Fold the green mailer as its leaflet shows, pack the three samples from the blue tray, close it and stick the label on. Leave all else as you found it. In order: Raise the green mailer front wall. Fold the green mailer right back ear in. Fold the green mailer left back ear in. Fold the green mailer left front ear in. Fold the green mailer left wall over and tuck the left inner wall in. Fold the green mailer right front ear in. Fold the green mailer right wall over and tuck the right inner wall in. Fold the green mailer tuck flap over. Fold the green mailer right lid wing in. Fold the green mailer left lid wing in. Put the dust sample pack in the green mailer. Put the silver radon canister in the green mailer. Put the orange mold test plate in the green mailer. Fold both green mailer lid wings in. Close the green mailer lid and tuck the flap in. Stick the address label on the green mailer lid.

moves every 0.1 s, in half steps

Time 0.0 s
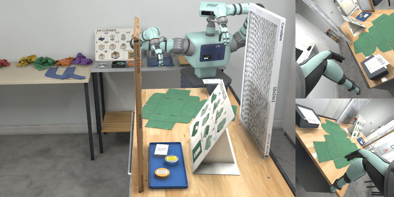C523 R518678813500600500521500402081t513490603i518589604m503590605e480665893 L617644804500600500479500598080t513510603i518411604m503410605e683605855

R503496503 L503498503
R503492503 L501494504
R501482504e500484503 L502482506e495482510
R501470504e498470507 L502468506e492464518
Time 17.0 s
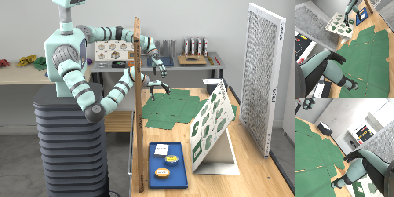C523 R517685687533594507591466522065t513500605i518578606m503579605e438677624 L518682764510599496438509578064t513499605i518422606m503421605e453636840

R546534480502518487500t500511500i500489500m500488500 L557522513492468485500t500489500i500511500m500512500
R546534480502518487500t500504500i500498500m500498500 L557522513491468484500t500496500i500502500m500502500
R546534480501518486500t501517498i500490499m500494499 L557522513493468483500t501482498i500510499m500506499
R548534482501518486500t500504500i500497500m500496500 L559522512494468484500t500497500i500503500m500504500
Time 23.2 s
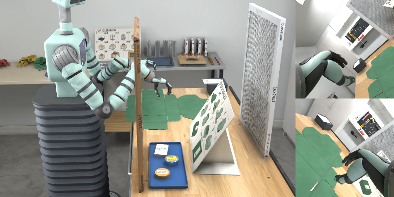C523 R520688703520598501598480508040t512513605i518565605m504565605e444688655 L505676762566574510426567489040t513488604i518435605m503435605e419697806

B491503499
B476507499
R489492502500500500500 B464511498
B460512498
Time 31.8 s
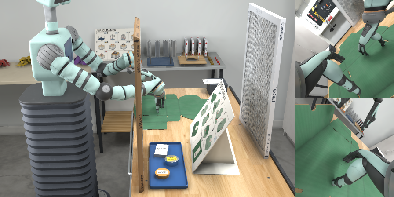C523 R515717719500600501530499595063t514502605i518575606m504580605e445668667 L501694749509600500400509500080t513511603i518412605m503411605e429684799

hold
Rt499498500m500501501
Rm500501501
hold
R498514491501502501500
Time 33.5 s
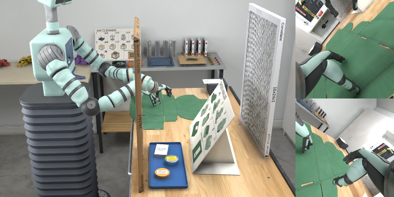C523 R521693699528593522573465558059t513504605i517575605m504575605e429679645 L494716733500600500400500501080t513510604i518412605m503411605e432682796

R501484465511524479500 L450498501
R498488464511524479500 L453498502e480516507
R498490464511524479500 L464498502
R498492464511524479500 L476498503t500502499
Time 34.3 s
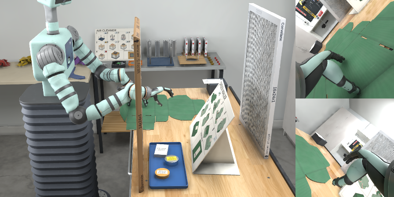C523 R522690686556580522575440529060t513503605i517576605m504575605e415690647 L484716733500600500400500501080t513511603i518412605m503411605e426687798

hold
hold
hold
R497496503 L496496501
R496496504 L491496502
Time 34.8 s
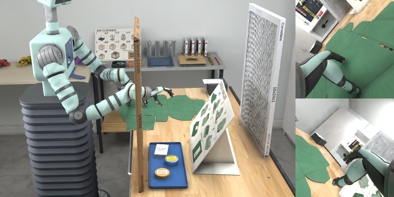C523 R522689686556580522575440529060t513503605i517576605m504575605e414690647 L483716733500600500400500501080t513511603i518412605m503411605e426687798

hold
Lt500500499
hold
Lt500500501
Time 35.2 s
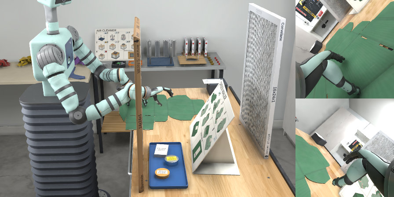C523 R522689686556580522575440529060t513503605i517576605m504575605e414690647 L483716733500600500400500501080t513511602i518412605m503411605e425687798

hold
hold
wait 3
L499498501
L504502502500502500500
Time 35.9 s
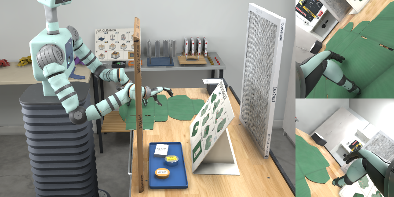C523 R522690686556580522575440529060t513503605i517576605m504575605e414690647 L483716733500600500400500501080t513511603i518412605m503411605e425687798

R499500501500500497500 L510506502500502497500
R500516494505500488500 L505504503498502489500
R499536487508500479500 L497502503498502480500
R498544486509500474500 L493502501499500474500
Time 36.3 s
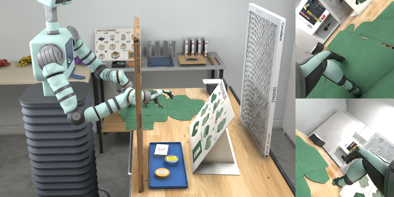C523 R522694685562574525570433527060t513503605i517576605m504575605e411691646 L485717733508600499400508503080t513511603i518412605m503411605e425687801

R498548486507502475500 L493504501500500473500
R499560493505502485500 L493508501500500473500
R502566506 L494510502500500476500
R503546524 L497512503499500484500
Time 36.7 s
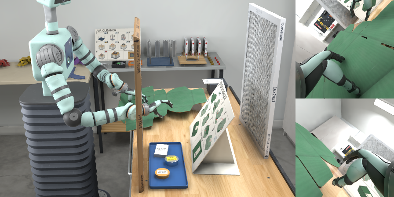C523 R522707683571565527561424523060t513503605i517576605m504575605e409691642 L484716733527596499404527503080t512511603i518412605m503410605e423689803

R502518533 Le501496507
R502502523 Lt501499501
R501498510
hold
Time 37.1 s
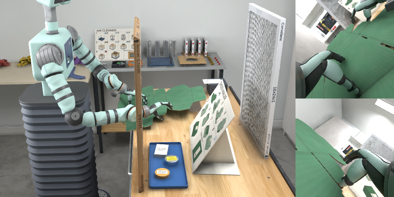C523 R523709687571565527561424524061t510502604i517576605m504575605e410692646 L484716733529596499404529502080t512511603i518412605m503410605e423688804

Rt504501500 Lt502498501m501500501
R501494504t503502500
R502482506501502501500i500499500m500499500
R505468506t503504501i500497500m500497500 Lt503498501m502501501
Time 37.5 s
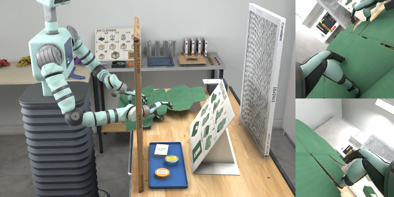C523 R523708687571566527561424523060t510503604i517575605m504575605e410692646 L484716733529596499404529502080t512511603i518412605m503410605e423688804

R501466507500498506500t503505501i500498500m500499500
R497470508497494511500t503510500i500496500m500498499
R498476510492490518500t503514500i500494500m500497500 Lt503498501
R499480511489486526500i500494500m500497500
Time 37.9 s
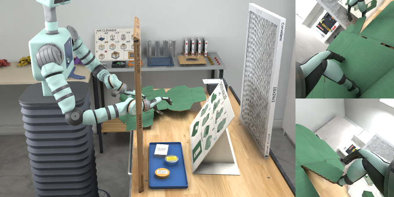C523 R522702689564572528566430529049t512511604i517571605m504572605e411691645 L484716733529596499404529502080t513511603i518412605m504410605e423688804

R499482514487484530500t501512499i500492500m500494500e535476485 L504514502500500503500
R501484516484484530500t501508499m500494500e541472485 L504514502500500508500
R503490519484484530500t501509498i500493499m500493499 L504514502500500508500m501502501
R503496519483484529500t500495501i501500500m500498500 L504514502501500507500
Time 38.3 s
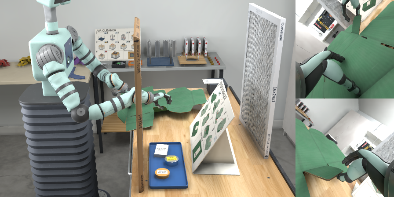C523 R521700692543587525575451544030t513521603i517562605m504565605e420685642 L484717733524597499403524502080t513511603i518412605m504410605e423688803

R502500520481482527500t500493501i500502500m500498500 L504514502500500508500t503497501m501502500
R502500520483480526500t500495501i500501500 L504516502500500508500
R502500517483478523500t501503500i500498500m499500500 L503514503501500510500
R502502517483476523500t501509499i500495500m500499500 L501514501501500510500t503495502
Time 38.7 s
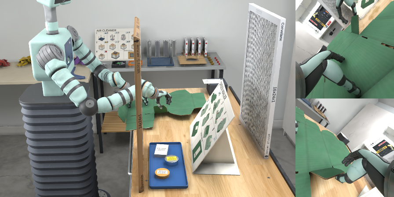C523 R521702696522596517574472561034t512517604i518563605m504564605e431676641 L484717733516599499401516503080t513512603i518412605m504411605e424687802

R503504516483474520500t501512498i500493499m500498500 L501514501501500507500t502495502m500501501
R502506514482474519500t501508498i500495499 L501514501500500508500
R501508513479476519500t501508498i500496499m500498499 L501514501500500508500t502494502
R499508511479474516500t500502500i500499500m500499500 L501514501501500507500
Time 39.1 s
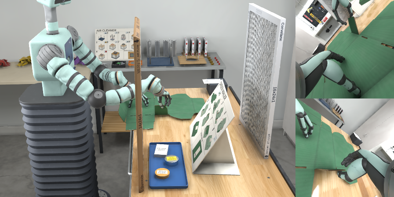C523 R521704698505600506564493577020t513526603i518556604m504562605e440667646 L485717733509600499400509503080t513512603i518412605m504411605e425687801

R499506511487470509500t501503500i500499500m500499500 L500514503501500507500
R499506511496466504500t501500500i500501500m500501500 L500514503500500508500t502493503m500500501
R498508510500464500500t501503499i500499500m500500499 L501514501500498508500
R497508508500464500500t501500500i500501500m500501500 L501514501500498508500t502493503m500500501
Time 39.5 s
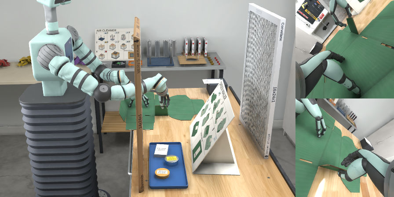C523 R520706700500600500542500591019t513527603i518556604m504562604e445663652 L485718733503600499400503503080t513511603i518412605m504411605e426687799

R498502510500464500500t501503499i500499500m500499500 L500516503501500507500
R498498507500466500500i500499500 L501516504
R500496503500480500500t501507498i500495499m500495500 L503516503500500506500t501496501
R501498499i500495499
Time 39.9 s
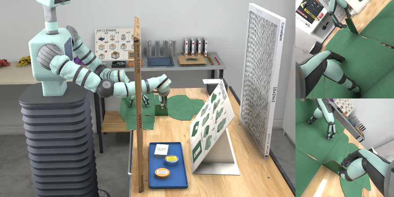C523 R519706701500600501520499598015t513529602i518554604m504560604e448660657 L485718733503600500400503503080t514509604i518412605m504411605e426687799

R500498497t500506499i500496499m500496500 L500516503t500496501
R501498499499500501500t500505499i500497500m500497500
R501498501i500497500 Lt500496501m500500502
Rt500504499i500497500m500497500
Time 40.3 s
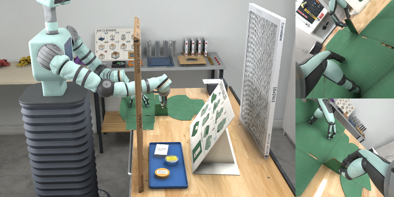C523 R519706701500600500520500598006t514534602i518549603m504555604e449660657 L485718733503600500400503503080t513510603i518412605m503411605e426687799

Rt500505499i500497499
Rt500503500i500499500 Lt500497501
Rt500501500
Rt500501500m500499500
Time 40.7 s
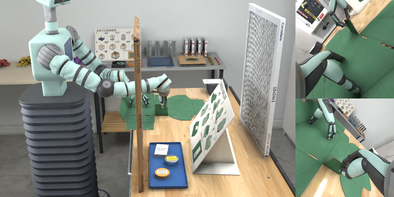C523 R519706701500600500520500598003t513535602i518548604m504553604e449660657 L485717733503600500400503503080t513510604i518412605m503411605e426687799

R503500500t500502500i500498500
R506502500m500499500
Rt501504499i500498500m500498500 Lt499498501m500499502
R504500502t501505498i500497499
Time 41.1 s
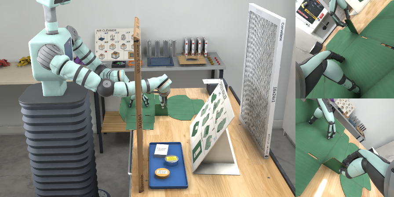C523 R519706701500600500520500598002t514535603i518547604m504552604e449659658 L485717733503600500400503503080t513510604i518412605m503411606e426687799

Rt500506498m500498500
Ri499496499 Lm501499501
R500498503t500507498
R486488502t501508497i499495498m500498499 L503520503t499499500
R471480504500502500500t501509497i500494498m500497499 L504522502m501499500
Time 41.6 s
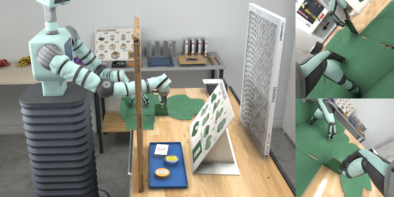C523 R518705701500600500520500598000t513536602i517547604m504551604e448661656 L485717733504600500400504502080t513510603i518412605m503411606e426687799

R463478506500506500500t502510496i500492497
R458482508500508500500m500497499
R457488512501510501500t504511495 Lm501497501
R457494514501514501500m500497499
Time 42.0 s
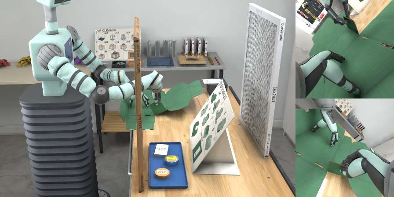C523 R509702703500600500526500597000t510536602i517546604m503550604e442665647 L485718733504600500400504502080t512512603i518412605m503412605e426687799

R455502516500516500500t506511495 Lt500496501m501496501
R456508520501518501500t506511496
R462514520500520503500 Lt500496501m501496502
R466520522500524503500 Lt500496501m501496502
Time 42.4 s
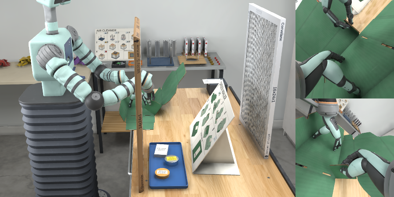C523 R500703706501600500539500592000t510537602i517547604m503550604e436670642 L485718733503600500400503502080t512511603i518412605m503412605e426687799

R472526525501528501500e471534504 Lt500495501m501495502
R479530527500526500500 Lm502495501
R489532518500516500500t507510495i499491496 Lt501495501
R500534508
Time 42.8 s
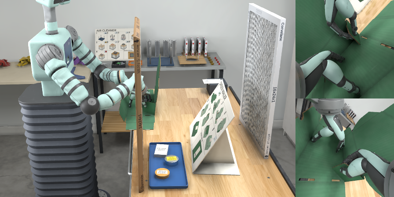C523 R495709710501600500555499584000t512537602i517548604m503549604e431676643 L485717733503600500400503502080t512509603i518412605m503410605e426686799

R505534503
R507538499
R507542499t502511496m500500501 Lt500497500
R507542499
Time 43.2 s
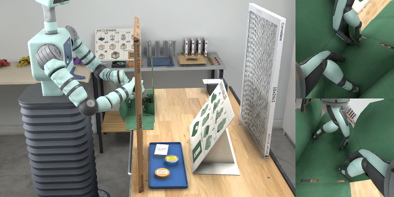C523 R495715711501600501555499583000t516537602i516547604m503549604e429679644 L485717733503600500400503502080t513508603i518412605m503409605e426686799

R506536498 Lm501498501
R506528498t499510496
R507522499
Lm501499501
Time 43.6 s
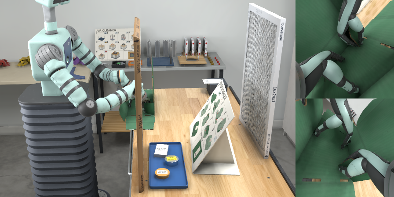C523 R495718711501600501555498583000t516537602i516547604m503549604e428680645 L484717733503600500400503502080t513509603i518412605m503409605e426686799

Rt499510496i501492498m500498499
hold
Lt501496501m502500501
hold
Lt501496501
R506522498
Lm501500501
R506524498
hold
Lm501501501
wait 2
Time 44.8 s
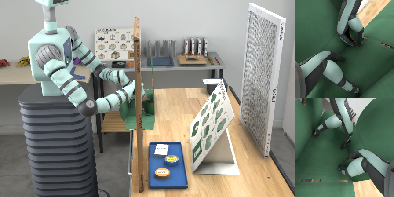C523 R495718711501600501555498583000t516536603i518546604m503548604e428680645 L485718733503600500400503502080t513509603i518412605m504409605e426686799

hold
Lm501502501
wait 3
L505482503499506499500t500488503i500506501m500507501e508494515
L507444507498514491500t500489502i500511501m500512501e513486526
L514420519497516487500m500511500e513482536
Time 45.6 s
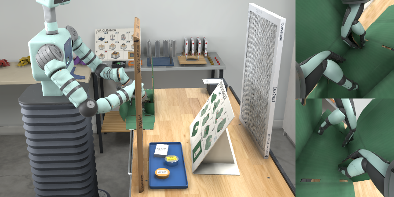C523 R495718711501600501555498583000t516536603i518546604m503548604e428680645 L485712733506600499400506507071t513501605i518419607m504416606e428685802

L518416532497516487500t500495501i500499500m500499500e514476543
L522422542498516486500t499500500i500496499m500501500e515472553
L526426547498516486500t500502499i500499499m500500499
L527428548497516484500t500496500i500503500m500504500
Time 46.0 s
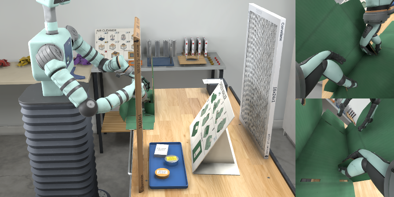C523 R495718711501600501555498584000t516536603i518546604m503547604e428680645 L489694742517598495404518519066t513498605i518420606m504420605e431679813

L527428548497516484500t500488500i500507501m500505500
L527428548498516486500t500501500i500502500m500502500
L530434546497514487500t500498500i500501500m500501500
L542462527498508491500t500507499i500498499
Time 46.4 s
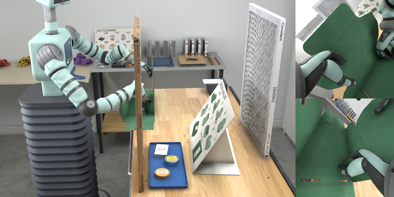C523 R495718711501600501555498584000t516536603i518546604m503547604e428680645 L495678752528596490409529530058t513494605i518424606m504423605e432671826

L553490509i500499499
L558502499
L557502498m499498500
L547502498m499496500
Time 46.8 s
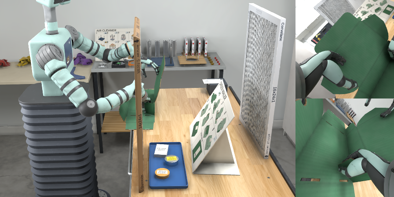C523 R495718711501600501555498583000t516536603i518546604m503547604e428680645 L506677753529595490410531531061t513499604i518423605m504426605e436667824

L527504503
L480510520
L437520540499498501500m499495499
L430532557493494504500e433520563
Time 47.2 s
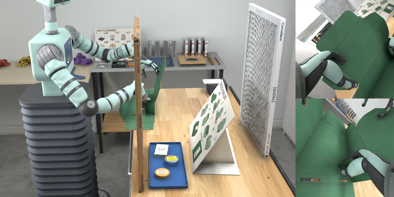C523 R496718711501600501555498584000t516536603i518546604m503547604e428680645 L502679757529595490410531530063t513499604i518423605m503422605e431669829

L448540568488488508500
L469550573482482510500m500500501
L488558577478478511500m500502501
L495560579474476513500
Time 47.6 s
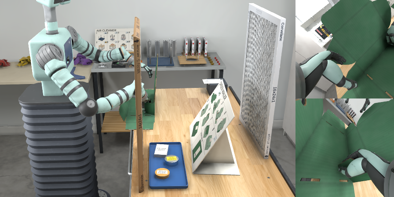C523 R496718711501600501555498583000t516536603i518546604m503547604e428680645 L493690773525595480405528515064t513499604i518423605m503421605e415673840

L501562577475478514500
L522566555481488514500
L547568528485498516500
L565556501488502519500
